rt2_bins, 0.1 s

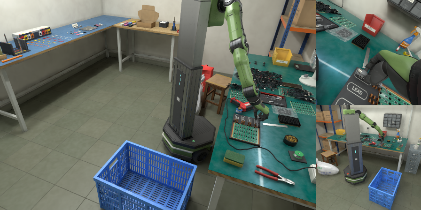R 18 -656 804, 7 11 -99, 72 -69 -2, 7, tips 15 36 124, 24 59 125, 6 57 124, -10 43 56. Base. Camera -1068 -1362 1594, 38 75 -54, 90 -44 4

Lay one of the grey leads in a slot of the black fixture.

0 128 128 126 126 126 128 255 128 128 128 128 128 128 128 128 128 128 128 128 128 128 128
